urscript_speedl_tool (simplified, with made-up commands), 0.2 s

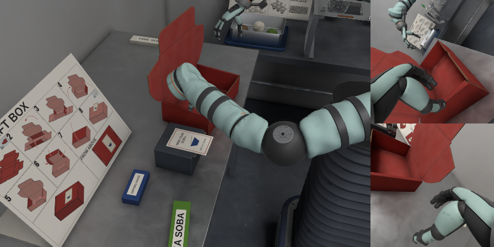R 157 620 1177, 3 99 -12, -97 1 -23, 65, tips 13 0 104, 18 78 105, 3 78 105. L 17 647 817, -12 98 18, -32 14 -94, 30, tips 13 -17 104, 18 -60 105, 4 -60 105. Base. Camera 1556, -1 67 75, 100 1 0

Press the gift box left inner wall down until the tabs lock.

right: speedl(in_tool([0.001, -0.018, -0.030, -0.01, -0.44, -0.21]), a=5)
right: rq_move(48)
right: set_thumb([0.000, 0.000, 0.000])
right: set_index([0.000, 0.000, 0.000])
right: set_middle([0.000, 0.000, 0.000])
left: speedl(in_tool([-0.016, 0.010, 0.017, -0.19, -0.08, 0.60]), a=5)
left: rq_move(159)
left: set_thumb([0.000, 0.000, 0.000])
left: set_index([0.000, 0.000, 0.000])
left: set_middle([0.000, 0.000, 0.000])
set_base([0.000, 0.000, 0.00])
